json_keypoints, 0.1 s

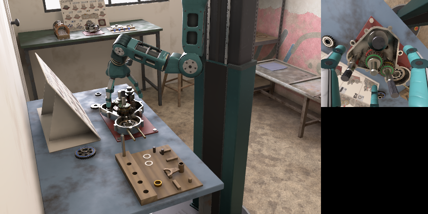R 207 -282 906, 0 0 -100, 18 98 0, 148, tips 0 -84 152, 73 42 153, -72 42 153. Base. Camera 933 766 1451, -61 -67 -43, -73 68 -3
{"arm": {"points": [207.0, -281.9, 1026.2, 191.1, -364.3, 906.1, 222.2, -199.4, 906.2], "thumb": [0.0, -84.0, 152.4], "index": [72.6, 41.9, 152.6], "middle": [-72.5, 41.8, 152.5]}, "base": [0.0, 0.0, 0.000]}

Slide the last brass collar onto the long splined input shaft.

{"arm": {"points": [208.2, -281.1, 1034.6, 193.4, -357.6, 914.6, 222.3, -204.4, 914.6], "thumb": [0.0, -72.0, 152.4], "index": [66.1, 37.9, 152.6], "middle": [-65.0, 37.3, 152.5]}}
